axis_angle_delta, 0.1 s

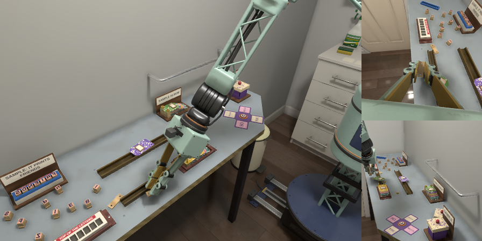R 945 -432 70, 59 -12 -80, -25 -97 -4, 19. Camera 1249 4 726, -56 -58 -59, -72 69 1

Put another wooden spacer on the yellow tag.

position: -2.0 -0.5 0.3; rotation: 0.32 0.34 -0.88 9.6; gripper: 1.4
